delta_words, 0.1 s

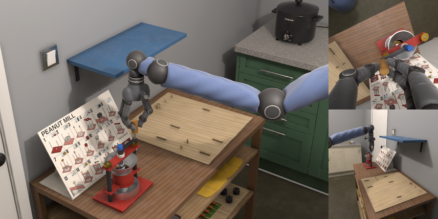R -124 1055 1689, -5 100 -5, -89 -7 -45, 13, tips 0 -19 176, 15 17 178, -15 17 178. Base. Camera 2129, -1 51 86, 100 1 0

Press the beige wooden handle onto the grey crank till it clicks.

R right 0 close 13t500513495i500491497m500487495 B500500500
